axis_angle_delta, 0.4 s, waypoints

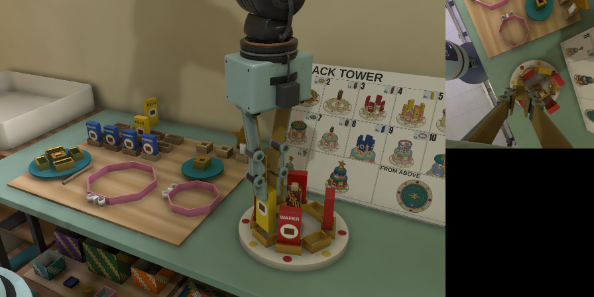R 465 -315 142, 0 0 -100, 87 -50 0, 17. Camera -140 -580 551, 77 45 -45, 49 -87 -4

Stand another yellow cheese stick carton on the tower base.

position: 0.0 -0.1 -1.1; rotation: 0.00 -0.01 -1.00 0.5; gripper: 1.3
